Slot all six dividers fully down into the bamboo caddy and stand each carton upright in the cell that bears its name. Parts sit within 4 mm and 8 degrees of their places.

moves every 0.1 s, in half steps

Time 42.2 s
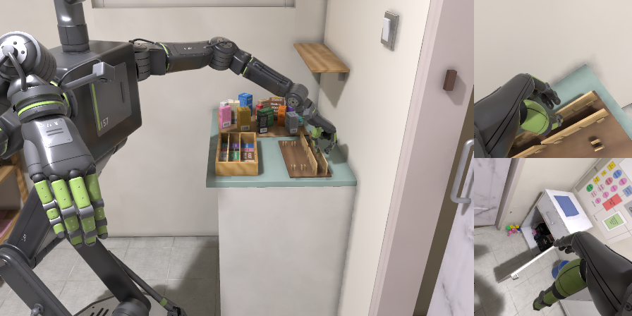C527 R447585366500600500560500420096t515488623i521606624m504606625r487607622l472604602e372578362 L575662578499600501400499495016t515469625i524437625m506437626r490460566l479461560e484580594

hold
hold
hold
hold
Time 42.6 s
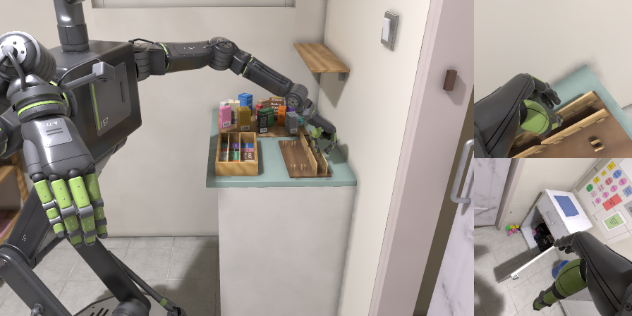C527 R447585366500600500560500420096t515488623i521606624m504606625r487607622l472604602e372578362 L575662578500600501400500495016t515469625i524437625m506437626r490460566l479461560e484580594

L496500501
hold
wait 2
R498500499 L498496499
R498504499
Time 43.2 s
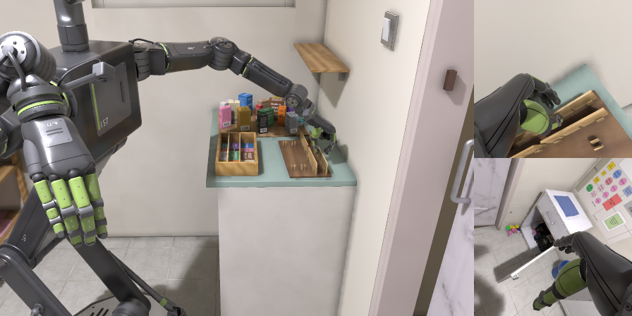C527 R447585366500600500560500420096t515488623i521606624m504606625r487607622l472604602e372578362 L575662578500600501400500495016t515469625i524437625m506437626r490460566l479461560e484580594

R497512501e500514500 Le499508504
R497518501e503522499 L497496501e496514505
R497524501e503528499 Le496518507
R498526499e500530500 L499492502500500500500e496516507
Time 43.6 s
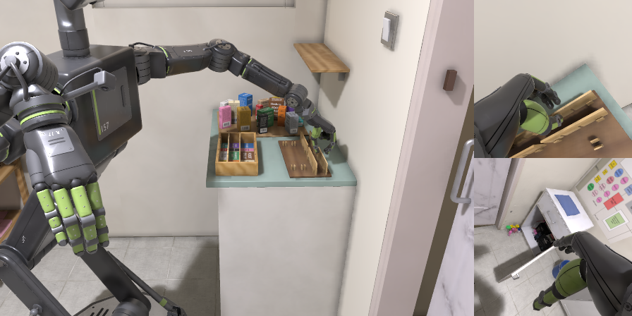C527 R447589366500600500560500420096t515488623i521606624m504606625r487607622l472604602e373582362 L575662578500600501400500495016t515469625i524437625m506437626r490460566l479461560e483583596

R498534499e500534500 Le496518507
R498536499e498536499 Le494522506
R497538501e500538500 Le495524509
R497538501e498540499 L498496499e494524506
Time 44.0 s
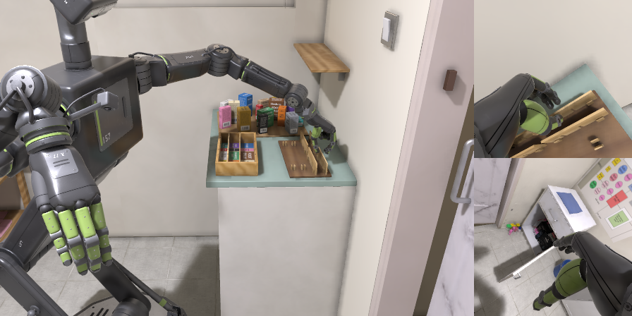C527 R447597366500600500560500420096t515488623i521606624m504606625r487607622l472604602e372590362 L575662578499600502400500495016t515469625i524437625m506437626r490460566l479461560e481587597

R497540501e500542500 Le494526506
R498538499e500542500 L498498499e494528506
R498536499e500540500 Le494528506
R498534499e500536500 Le494524504
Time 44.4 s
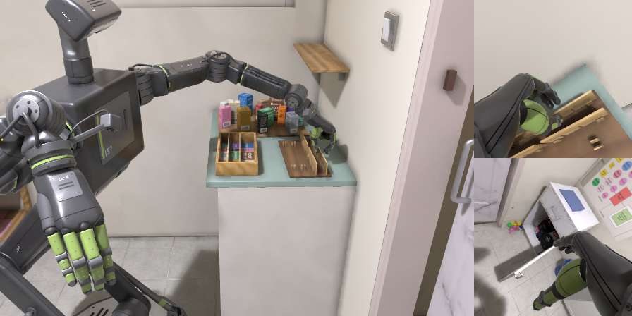C527 R447605366500600500560500420096t515488623i521606624m504606625r487607622l472604602e372599362 L575662578499600502400499495016t515469625i524437625m506437626r490460566l479461560e480593599

R497530501e500534500 Le494524504
R497524501e503528499 Le497522503
R498516499e503520499 L498498499e497514501
R500512500 L498500499e500508500
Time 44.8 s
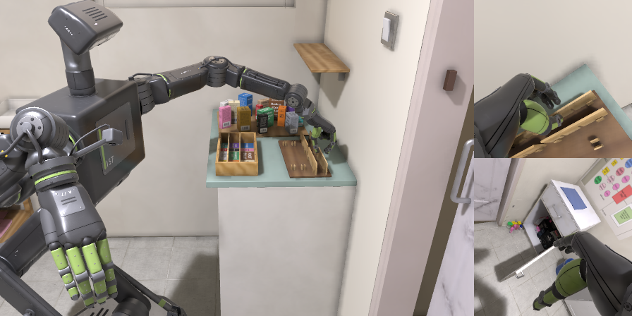C527 R446612366500600500560500420096t515488623i521606624m504606625r487607622l472604602e373605362 L575662578499600502400499494016t515469625i524437625m506437626r490460566l479461560e479597599

Le500504500
hold
hold
hold
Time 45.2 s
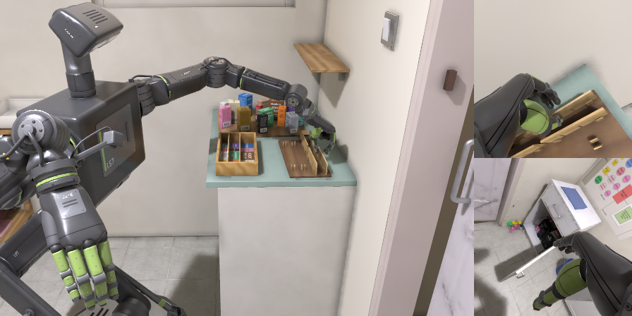C527 R447612366500600500560500420096t515488623i521606624m504606625r487607622l472604602e373606362 L575662578499600502400499495016t515469625i524437625m506437626r490460566l479461560e479598600

L501510503
L503522505
L501526504
L499526502501500498500
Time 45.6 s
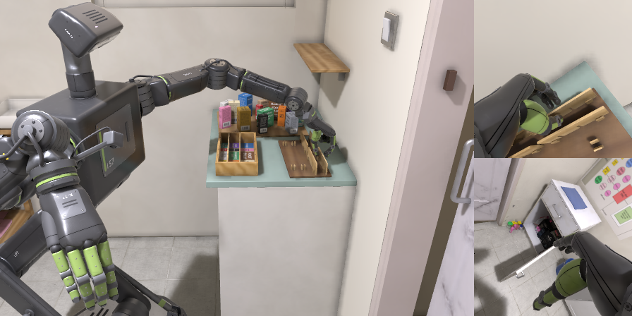C527 R447612366500600500560500420096t515488623i521606624m504606625r487607622l472604602e373606362 L575666578499600502400499495016t515469625i524437625m506437626r490460566l479461560e480599599

hold
L497504501
hold
hold
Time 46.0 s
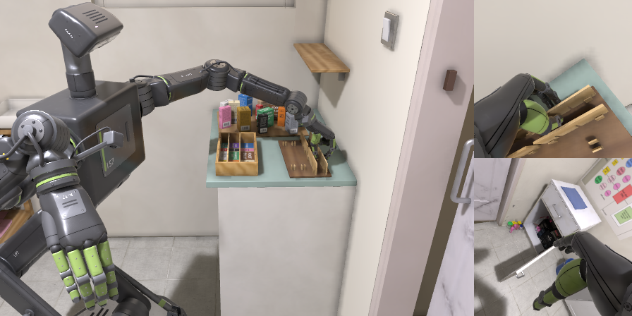C527 R447612366500600500560500420096t515488623i521606624m504606625r487607622l472604602e373606362 L575668579500600502400500495016t515469625i524437625m506437626r490460566l479461560e480600599

Lt500493500i497507500m498507500
Lt500492500i497508500m498508500
hold
hold
